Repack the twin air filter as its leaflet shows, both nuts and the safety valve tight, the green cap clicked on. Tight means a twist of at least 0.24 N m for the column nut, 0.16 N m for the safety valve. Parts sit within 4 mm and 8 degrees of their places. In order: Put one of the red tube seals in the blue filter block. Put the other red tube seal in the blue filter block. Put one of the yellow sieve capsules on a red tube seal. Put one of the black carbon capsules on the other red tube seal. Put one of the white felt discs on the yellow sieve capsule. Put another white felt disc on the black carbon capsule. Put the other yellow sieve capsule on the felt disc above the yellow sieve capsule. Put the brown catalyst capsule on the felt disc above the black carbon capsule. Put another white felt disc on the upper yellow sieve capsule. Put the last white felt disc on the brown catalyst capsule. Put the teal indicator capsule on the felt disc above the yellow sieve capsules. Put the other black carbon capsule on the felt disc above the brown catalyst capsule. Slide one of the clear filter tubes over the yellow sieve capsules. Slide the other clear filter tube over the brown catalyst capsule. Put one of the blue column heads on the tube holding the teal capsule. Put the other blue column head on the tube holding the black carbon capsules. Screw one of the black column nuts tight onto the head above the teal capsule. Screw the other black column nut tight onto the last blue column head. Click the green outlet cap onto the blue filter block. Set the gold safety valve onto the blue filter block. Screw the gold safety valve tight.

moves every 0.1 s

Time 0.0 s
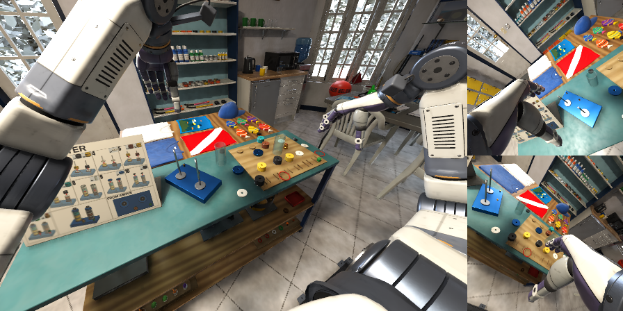C537 R579560356500600500453500588096t515488623i521606624m504606625r487607622l472604602e620580302 L459535358500600500547500412096t515512623i521394624m504394625r487393622l472396602e427539290 E472537

hold
B500496500
B500484500
B500469500
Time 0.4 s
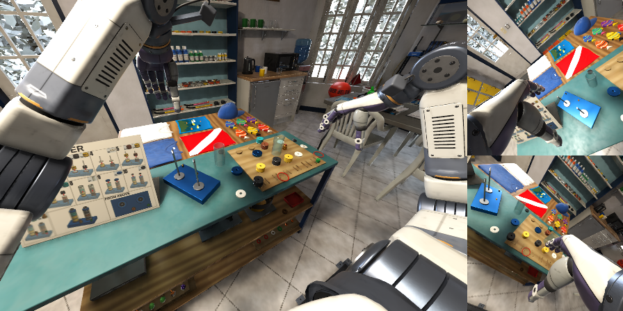C536 R579559356501600500453500588096t515488623i521606624m504606625r487607622l472604602e620580302 L459535359501600500548500412096t515512623i521394624m504394625r487393622l472396602e427539290 E472537

B500456500
B500447500
B500443501
B500443501
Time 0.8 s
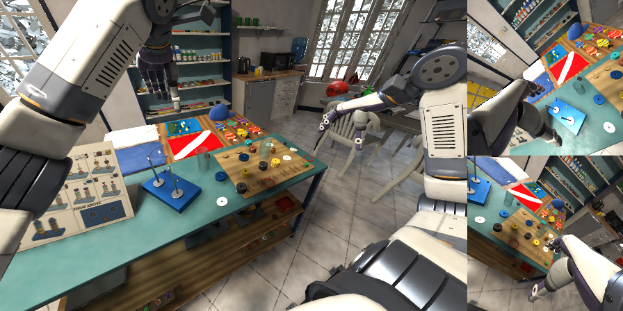C537 R579560356500600500453500588096t515488623i521606624m504606625r487607622l472604602e620580302 L459535359500600500547500412096t515512623i521394624m504394625r487393622l472396602e426539290 E472537

B500449501
B500456500
B500469500
B500485500
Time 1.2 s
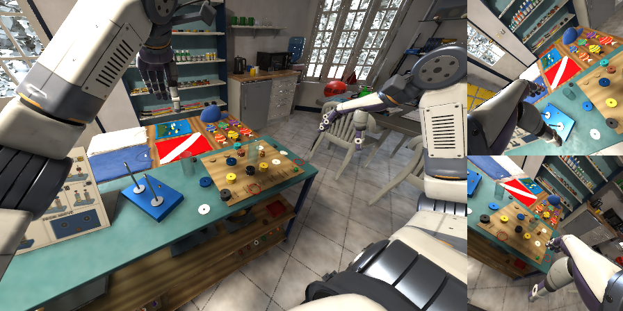C537 R578561356499600500453500588096t515488623i521606624m504606625r487607622l472604602e619580302 L459535358500600500548500412096t515512623i521394624m504394625r487393622l472396602e426539289 E472537

hold
hold
hold
hold
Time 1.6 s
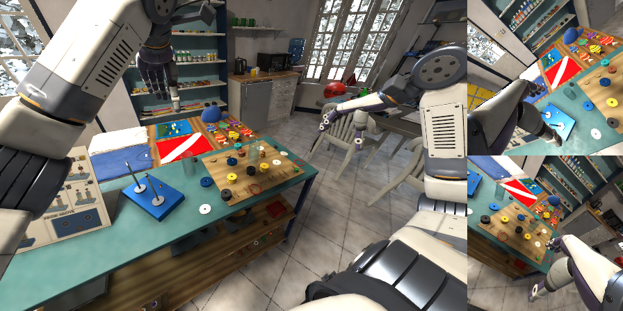C536 R579560356500600500453500588096t515488623i521606624m504606625r487607622l472604602e621580303 L459535359500600500548500412096t515512623i521394624m504394625r487393622l472396602e427539290 E472537

hold
hold
hold
hold
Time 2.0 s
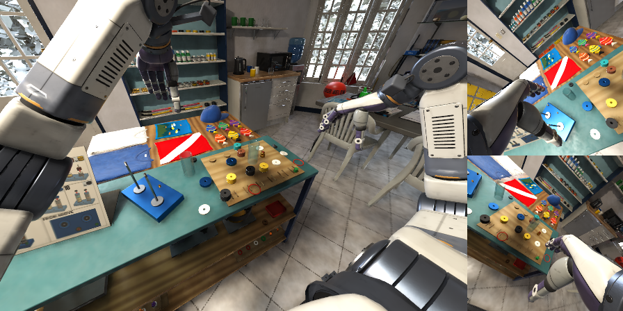C537 R579560356500600500453500588096t515488623i521606624m504606625r487607622l472604602e620580302 L459535359500600500547500412096t515512623i521394624m504394625r487393622l472396602e427539290 E472537

hold
hold
hold
Ri499500500m500492500r500498500
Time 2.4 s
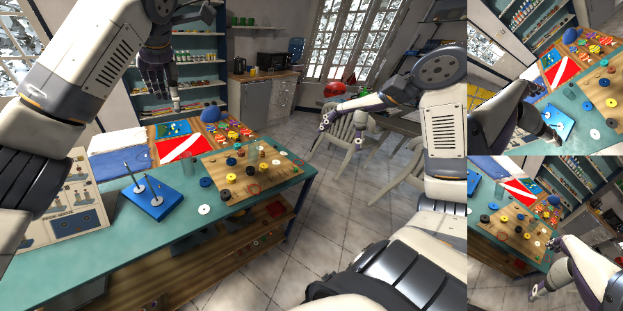C537 R579560356500600500453500588096t515488623i521606624m504606625r487607622l472604602e620580302 L459535358500600500548500412096t515512623i521394624m504394625r487393622l472396602e427539290 E472537

Ri497500500m500470494r500475500l501490505
Ri495500500m501448474r501445484l504460505
Ri495500500m502451454r502442458l507438483
Rm502472459r502465448l506450456
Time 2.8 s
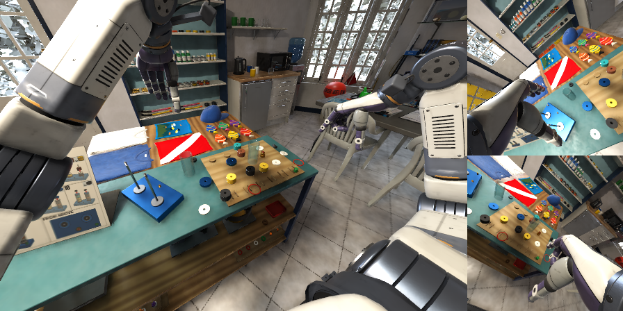C537 R579560356500600500453500588075t515488623i516605624m505552598r489550603l476560605e620580302 L459535359500600500548500412096t515512623i521394624m504394625r487393622l472396602e427539290 E472537

Rm501492477r501490464l503479457
Rl500499478
Rl500501495
Rl501500498
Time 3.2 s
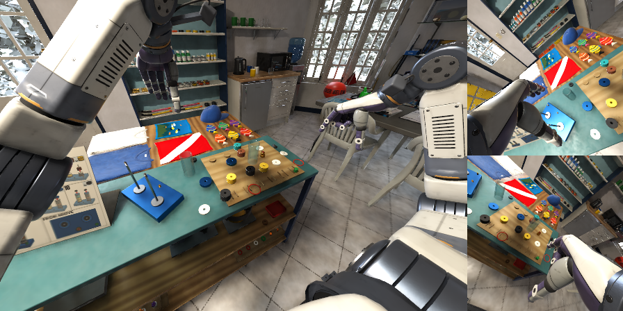C537 R579560356500600500453500588072t515488623i515605624m506544575r490540567l478539563e620580302 L459535359500600500548500412096t515512623i521394624m504394625r487393622l472396602e427539290 E472537

R497504501500500501500t500510502i500484502l501500496 L496501496e491498497
R489512502499500503500t500512502i500483502e502505494 L487503489500498500500e477495492
R480523504499500505500t500514501i500486501e502511489 L475505479500496500500e461493484
R472534505498500506500t500510500i500496500 L465508469500495500500e449492476
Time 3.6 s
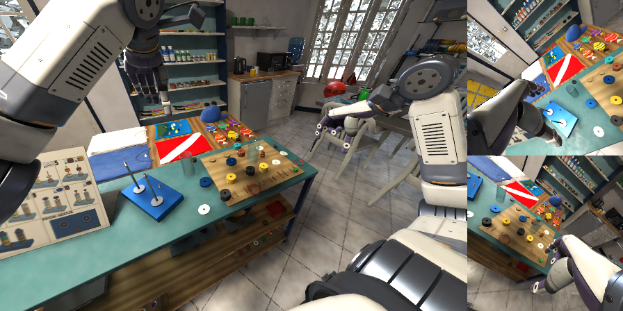C537 R573567357495600499453499588049t515502625i515588626m506544575r490540567l479539560e620582300 L453537353500600500551500414096t515512623i521394624m504394625r487393622l472396602e418537287 E472537

R467542507498499508500t500503500i500501500r500500499 L459510462500494500500e443494469
R464545507498499509500t500505500i501491500m500500498 L456512460499493499500e445495465
R465545508498500509500t500501500i500498500m500500499 L457511461499493499500e451496463
R465545508498500509500t500502499 L457511460499493500500e453493457
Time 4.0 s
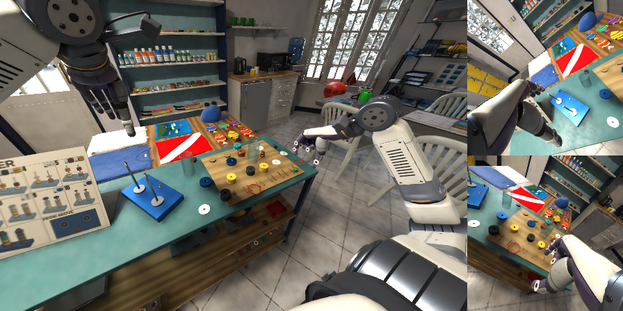C537 R558585360484599495452496588042t515506625i515584626m506544574r490540566l479539559e619592295 L435541337500600501559500419096t515512623i521394624m504394625r487393622l472396602e396535273 E472537

R465545508498500509500t500502500i500498500 L457511460500494500500e456488451
R465545508498500510500t500514499i501484498m500500498r500500498l500501498 L456510460499494500500e460484445
R465545508499499510500t500503500i500498500m500500501r501500500l500501500 L457510460499493500500e466485443
R465546508499499509500t500497500i500507500r500500501l500500501 L457511460499493500500e470492443
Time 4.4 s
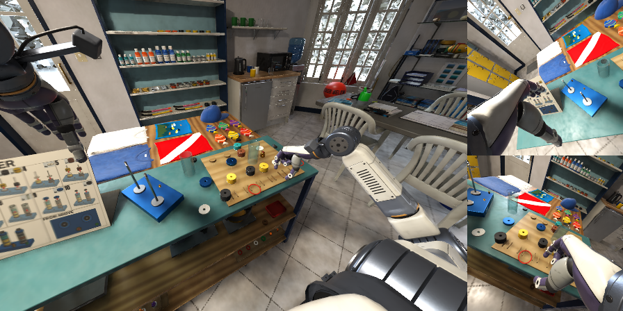C537 R543603363471595492452493587033t515513624i515578625m506544574r490540565l479540559e616600292 L418546320500600500566500425096t515512623i521394624m504394625r487393622l472396602e380530251 E472537

R465544508498500509500 L458511461500494500500e473504448
R465545508498500509500i500505500 L457511461500494500500e476512451
R469540508498500508500 L457512461499493500500e479516452
R476531506499500506500 L457512461499493500500
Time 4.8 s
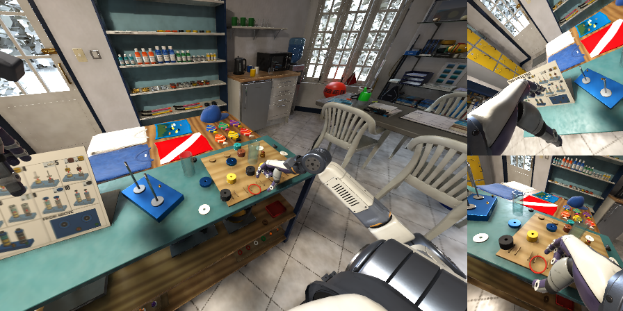C537 R530620366460591489453490588042t515508625i515586626m506544575r490540566l479539560e611608291 L400551304500600500573500431096t515512623i521394624m504394625r487393622l472396602e370533230 E472537

R485519504500500504500 L457511461500493500500
L458510461500494500500
R499502500 L457511461499493500500
R500500500 L457511461499493500500
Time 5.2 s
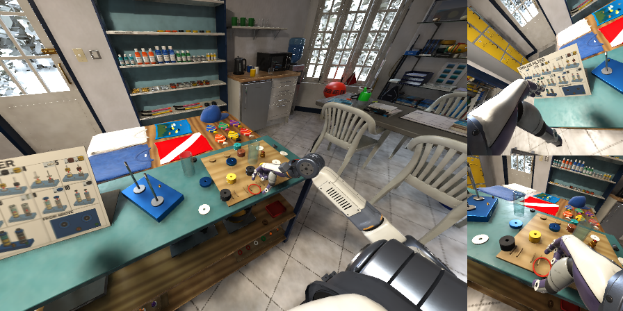C537 R527623367458590489453489587042t515508625i515586626m506544575r490540566l479539560e609611291 L382555288500600500579500439096t515512623i521394624m504394625r487393622l472396602e365542210 E472537

L458511461500493500500
L458511461500494500500
L460511459500494500500
L461510457500493501500
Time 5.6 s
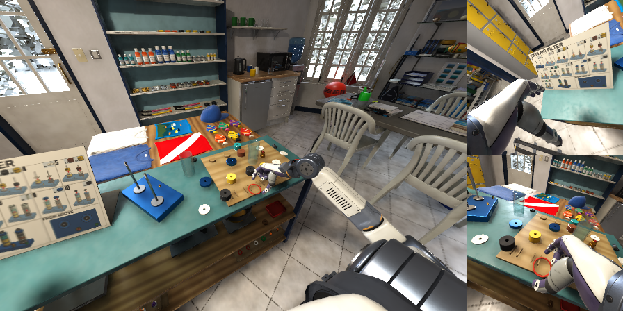C537 R527624367458590489453489587042t515508625i515586626m506544575r490540566l479539560e609611291 L366560271501600500584500446096t515512623i521394624m504394625r487393622l472396602e366550189 E472537

L464509455499493501500
L466508453499493500500
L469507450500491500500
L472506448500487500500
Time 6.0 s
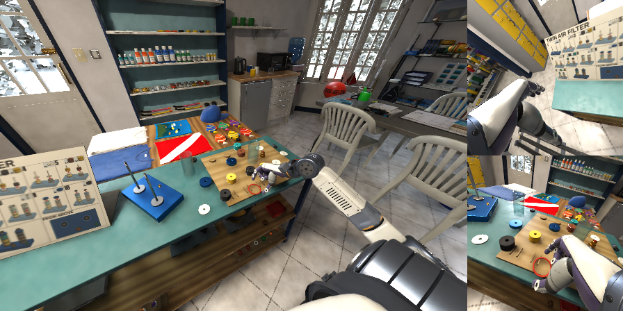C537 R527624367458590489453489587042t515508625i515586626m506544575r490540566l479539560e609611291 L352563251500600500590500456096t515512623i521394624m504394625r487393622l472396602e373556171 E472537

Re500500500 L475505446500483500500e520515467
L479504446500481500500
L482504445500481501500
L485503444499481500500
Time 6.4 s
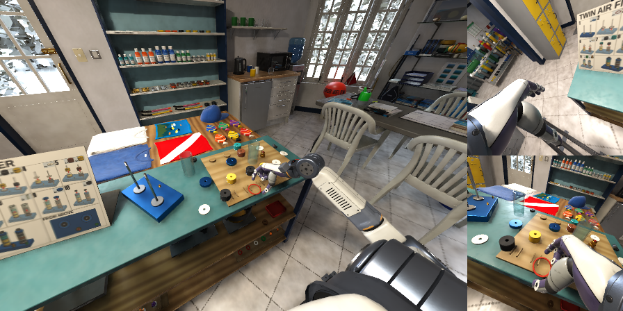C537 R527624366458590489453489587042t515508625i515586626m506544575r490540566l479539560e609611291 L344565229500600501598500481096t515512623i521394624m504394625r487393622l472396602e381562157 E472537

L488502442499481500500e526504470
L491501442499481500500e532494466
L492500441499481500500e537487464
L493499441500481500500e539481467
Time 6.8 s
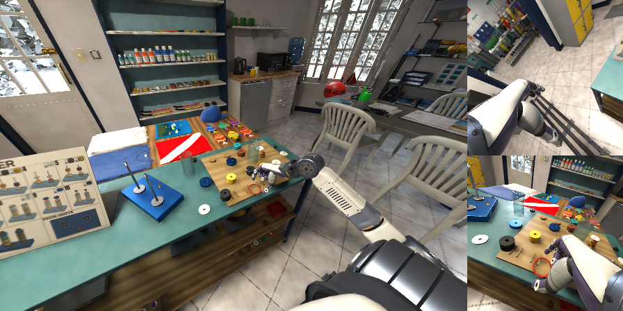C537 R527624367458590489453489587042t515508625i515586626m506544575r490540566l479539560e609611291 L340565208501600500600499505096t515512623i521394624m504394625r487393622l472396602e394561145 E472537

Re498503500 L492500441500481500500e542476470
L492500441500481500500e543472474
L492499442499481501500e537477481
L492498443500482501500e528489487
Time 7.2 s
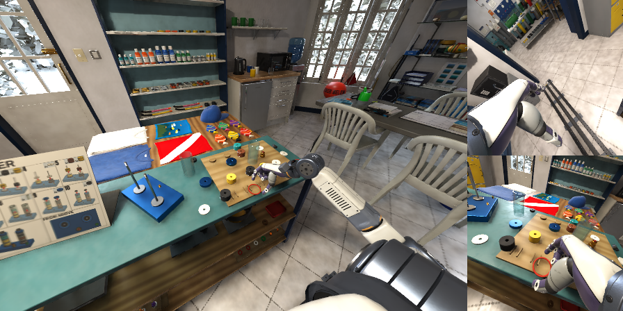C537 R527624367458590489453489588042t515508625i515586626m506544575r490540566l479539560e608612291 L337565183500600500595500532096t515512623i521394624m504394625r487393622l472396602e410551134 E472537

L492500443500482500500e522497490
L493501445500482500500e517498493
L494501453499485500500e512500495
L496500467499490500500e508499497
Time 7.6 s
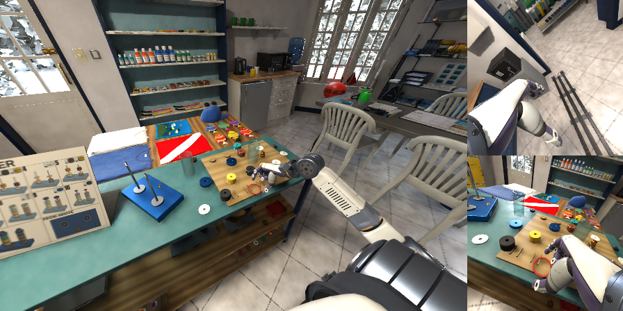C537 R527624367458590489453489587042t515508625i515586626m506544575r490540566l479539560e608612291 L334565159500600500584499555096t515512623i521394624m504394625r487393622l472396602e418550131 E472537

L498500483499494500500
L499500494
hold
hold
hold
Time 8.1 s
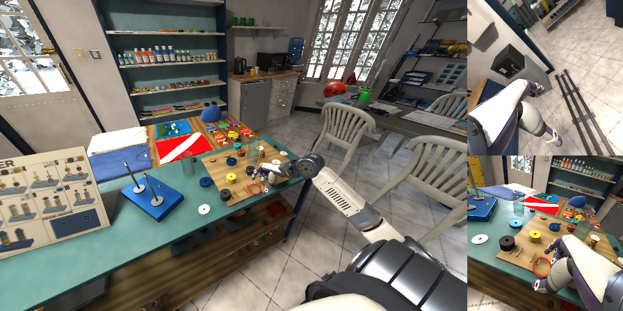C537 R527623367458590489453489587042t515508625i515586626m506544575r490540566l479539560e608611291 L333565157500600500581500558096t515512623i521394624m504394625r487393622l472396602e419549131 E472537

R498507506
R495515511
R494520514
R495520512
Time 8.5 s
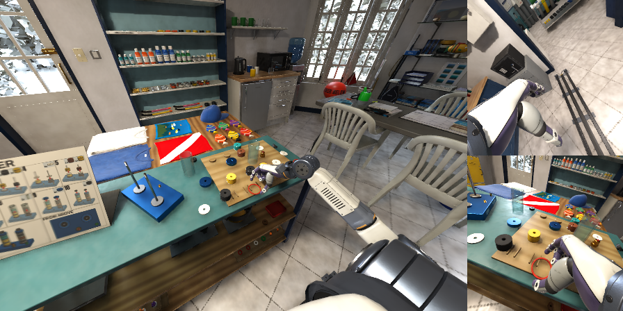C537 R525628370458590489453489587042t515508625i515586626m506544575r490540566l479539560e606613292 L333565157500600500581500558096t515512623i521394624m504394625r487393622l472396602e419549131 E472537

R497517508
R498513504
hold
hold
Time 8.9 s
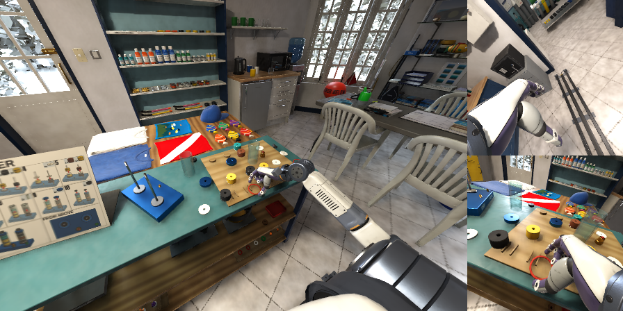C537 R524634372458590489453489587042t515508625i515586626m506544575r490540566l479539560e604615293 L333565157500600500581500558096t515512623i521394624m504394625r487393622l472396602e419549131 E472537

R500500500
hold
hold
Rt500512500i500489500
hold
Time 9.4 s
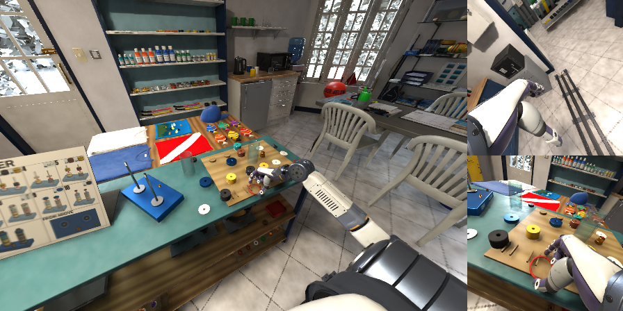C537 R524634372458590489453489587033t515514625i515580626m506544575r490540566l479539560e604615293 L333565157500600500581500558096t515512623i521394624m504394625r487393622l472396602e419549131 E472537

Rt500510500i500489500
Rt500502500i500499500
Rt500502499i501494499m500500499r500500499l500500499
Rt500503499i501493499m500500497r500500497l500500498
Rt500506499i501490499l501500497
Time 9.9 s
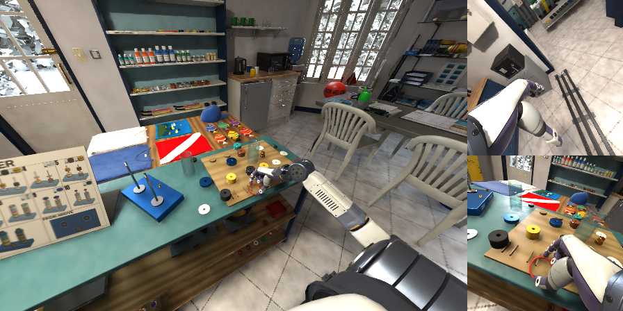C537 R524634372458590489453489587028t516517624i516576626m506544573r490540565l478539559e604615293 L333565157500600500581500558096t515512623i521394624m504394625r487393622l472396602e419549131 E472537

Rt500507499i500492499m500500497r500500497
Rt500508499m500500497l501501498
Rm500500497r500501498 L500500500
Rl500501499
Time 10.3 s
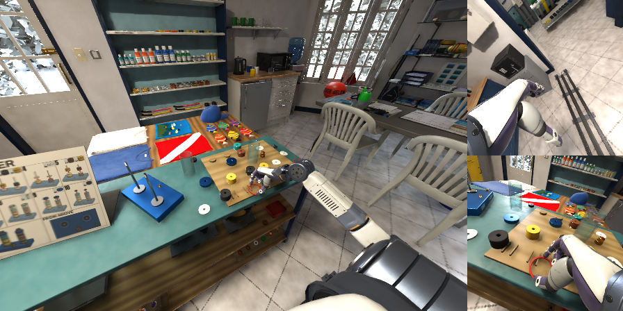C537 R524634372458590489453489587027t516517624i515575626m506544569r490541562l479540556e604615293 L333565157500600500581500558096t515512623i521394624m504394625r487393622l472396602e419549131 E472537

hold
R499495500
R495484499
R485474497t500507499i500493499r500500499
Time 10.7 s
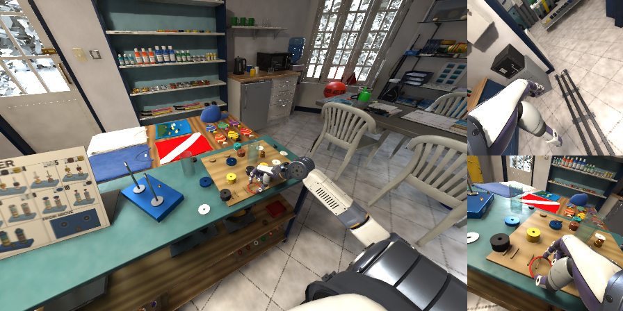C537 R523630372458590489453489588025t516519624i515573625m506544568r490541561l479540555e604614294 L333565157500600500581500558096t515512623i521394624m504394625r487393622l472396602e419549131 E472537

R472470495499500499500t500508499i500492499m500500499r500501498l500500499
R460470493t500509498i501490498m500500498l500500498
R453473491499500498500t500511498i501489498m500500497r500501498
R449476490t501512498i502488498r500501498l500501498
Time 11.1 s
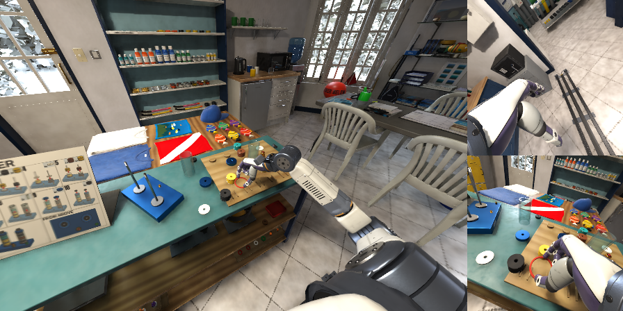C537 R506618369460591488453491588025t515518624i515573625m506544566r490542559l478541554e598613305 L333565157500600500581500558096t515512623i521394624m504394625r487393622l472396602e419549131 E472537

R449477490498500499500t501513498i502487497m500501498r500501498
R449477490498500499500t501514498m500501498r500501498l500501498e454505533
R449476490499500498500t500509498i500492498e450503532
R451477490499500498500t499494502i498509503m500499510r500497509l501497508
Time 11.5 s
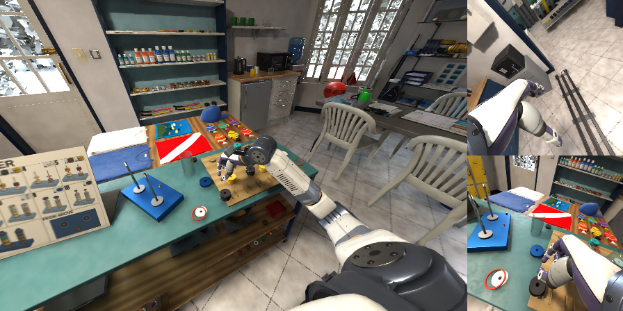C537 R485609364462591486453494588003t516534622i517558622m506545564r490543557l478542552e580614319 L333565157500600499581500558096t515512623i521394624m504394625r487393622l472396602e419549131 E472537

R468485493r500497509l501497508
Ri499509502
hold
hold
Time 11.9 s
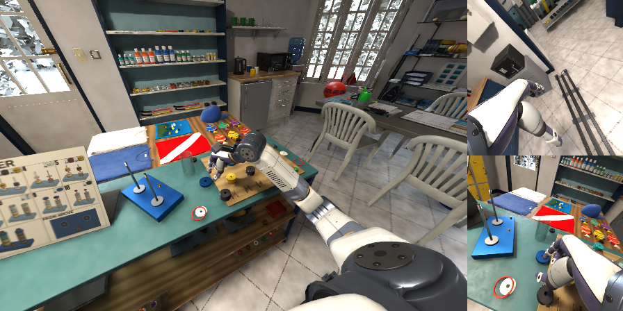C537 R480606363463592486453495588017t515525624i515570625m506544574r490540566l479539559e571613324 L333565157500600500581500558096t515512623i521394624m504394625r487393622l472396602e419549131 E472537

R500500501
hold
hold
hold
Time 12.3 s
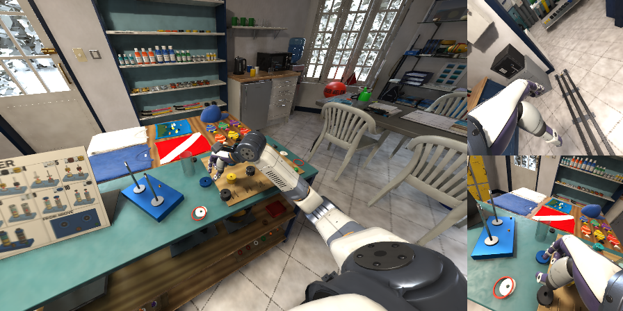C537 R480606363463592485453495588017t515524624i515570625m506544574r490540566l479539559e572613324 L333565157500600500581500558096t515512623i521394624m504394625r487393622l472396602e419549131 E472537

R496506491501499499500t500492500i500508500
R490513481501498497500t500483500i500516500
R484522468502497495500t500485500
R480527460503496494500
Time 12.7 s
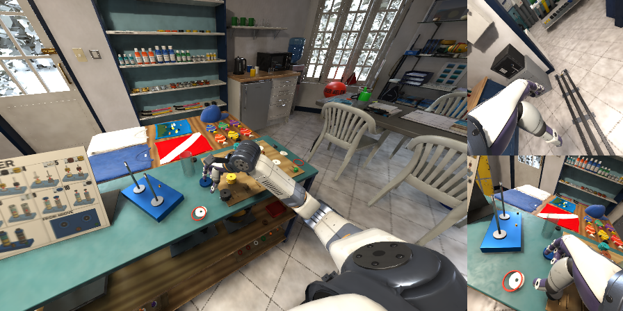C537 R475613354467594486450495586040t515509624i515585625m506544574r490540566l479539559e570616322 L333565157500600500581500558096t515512623i521394624m504394625r487393622l472396602e419549131 E472537

R478530456503495493500
R479529459503495493500
R483524467503496495500
R488517475502497497500
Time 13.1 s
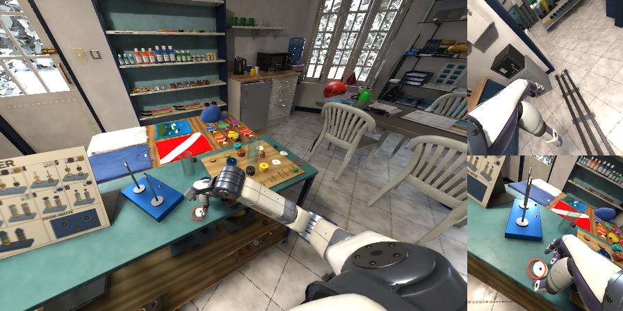C537 R468623339476596489444495583042t515508624i515585625m506544574r490540566l479539559e565622318 L333565157500600500581500558096t515512623i521394624m504394625r487393622l472396602e419549131 E472537

R494509487
hold
hold
hold
R499507506500500499500
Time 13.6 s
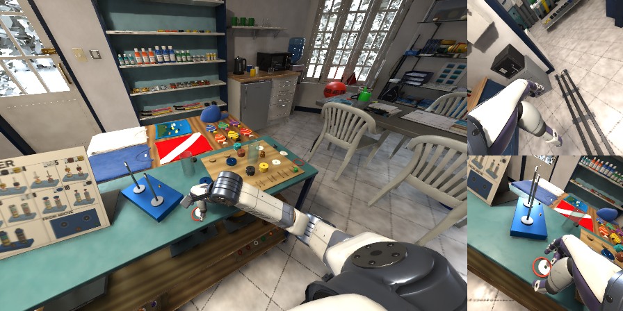C537 R467625337477597489443496582042t515508624i515585625m506544574r490540566l479539559e564623316 L333565157500600500581500558096t515512623i521394624m504394625r487393622l472396602e419549131 E472537

R498515511
R498521514
R499521513
R499518508
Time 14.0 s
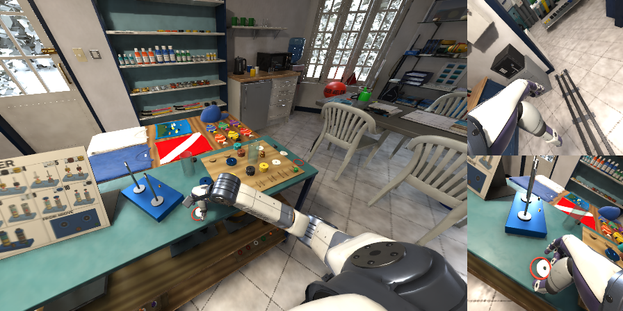C537 R466631341478597489443496582042t515508624i515585625m506544574r490540566l479539559e565624315 L333565157500600500581500558096t515512623i521394624m504394625r487393622l472396602e419549131 E472537

R499514504
hold
R500502501
hold
hold
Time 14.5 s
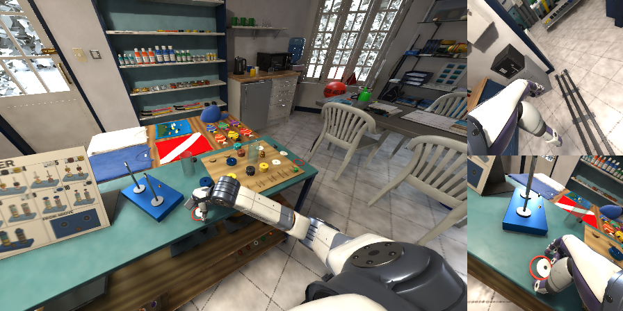C537 R466636343478597489443496582042t515508624i515585625m506544574r490540566l479539559e566624314 L333565157500600500581500558096t515512623i521394624m504394625r487393622l472396602e419549131 E472537

hold
Rt500512500i500488500
hold
Rt500511500i500488500
Rt500509500i500495500
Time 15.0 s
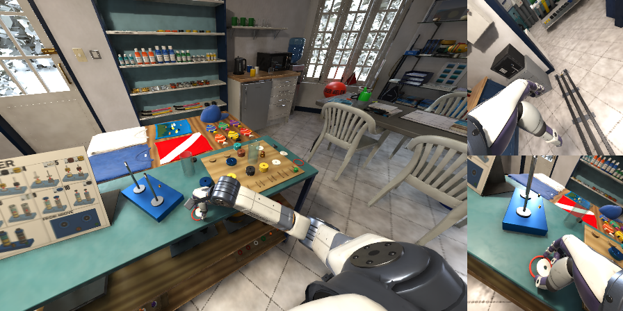C537 R466636343477597489443496582027t515518625i515575626m506544574r490540566l479539559e566624314 L333565157500600500581500558096t515512623i521394624m504394625r487393622l472396602e419550131 E472537

Rt500502500i500494500
Rt500499499i500497499
Rt500504499i500492499m500500499r500500499l500500499
Rt500511498i501487497m500500497r500500497l501500497
